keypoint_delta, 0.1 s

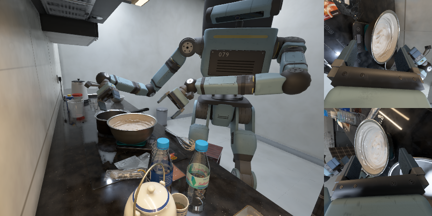R -260 197 753, 41 64 -66, -77 63 13, 91. L 32 198 696, -70 61 -37, -69 -71 13, 90. Camera 397, 1 27 96, 100 -4 0

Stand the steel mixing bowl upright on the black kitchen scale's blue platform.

R502469520504496501497502502 L523468510497498500504504499
